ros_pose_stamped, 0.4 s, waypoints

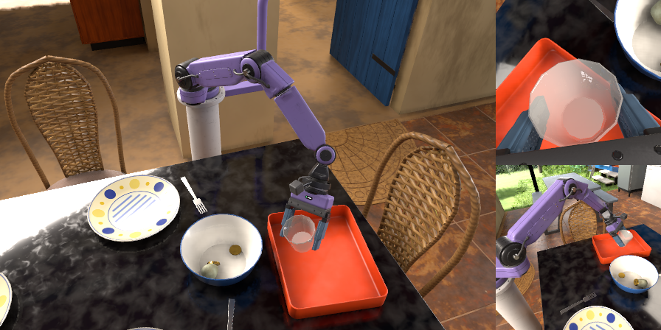R 647 95 113, 43 -41 -81, -77 -64 -8, 77. Camera 1215 -226 918, -71 23 -66, 31 95 0
pose: {position: {x: 0.6470, y: 0.0954, z: 0.1131}, orientation: {x: 0.855, y: -0.414, z: 0.296, w: 0.098}}
gripper: {position: 0.0770}

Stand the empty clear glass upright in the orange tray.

pose: {position: {x: 0.6572, y: 0.1133, z: 0.0868}, orientation: {x: 0.823, y: -0.361, z: 0.405, w: 0.169}}
gripper: {position: 0.0671}
